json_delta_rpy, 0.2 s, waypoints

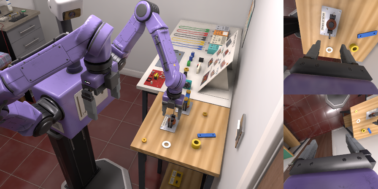R 377 -193 491, 0 0 -100, 0 100 0, 94. L 423 217 127, 0 0 -100, 99 17 0, 65. Base. Camera 729 -564 941, -40 66 -64, 85 52 0

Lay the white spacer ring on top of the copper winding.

{"right": {"position": {"x": 0.3, "y": -0.4, "z": -0.4}}, "left": {"position": {"x": 14.1, "y": -50.1, "z": -32.1}, "rotation": {"roll": -0.3, "pitch": 0.0, "yaw": 0.0}}, "base": {"forward": 0.1, "left": 0.0, "turn_left": 0.0}}
